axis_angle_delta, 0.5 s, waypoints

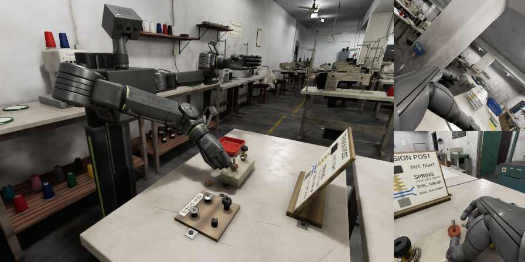R 654 -140 55, 55 40 -73, 62 -78 4, 22, tips 13 15 90, 14 62 91, 5 37 62, -8 34 55, -18 33 49. L 572 190 338, 85 -52 0, -52 -85 -2, 81, tips 13 10 103, 18 -89 104, 3 -90 105, -11 -90 102, -24 -88 86. Base. Camera 841 -642 348, -49 80 -34, 85 52 0

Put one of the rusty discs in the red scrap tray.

right position: 0.5 0.4 -0.8; gripper: 1.8; thumb: 0.1 0.1 0.0; index: 0.0 -0.2 0.0; middle: 0.0 -0.1 0.0; ring: 0.0 0.0 0.0; little: 0.0 -0.1 0.0
left position: 0.0 0.0 0.0
base: 0.0 0.0 0.0
